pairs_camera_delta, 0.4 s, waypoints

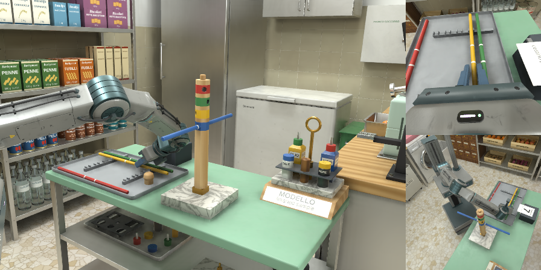R -228 103 1326, -65 46 60, 58 -22 79, 17. Base. Camera 482, 2 -97 -26

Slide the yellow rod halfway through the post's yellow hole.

position x=+0 y=+0 z=+0 rotation rx=+0.0 ry=+0.0 rz=-0.1 grip=-8
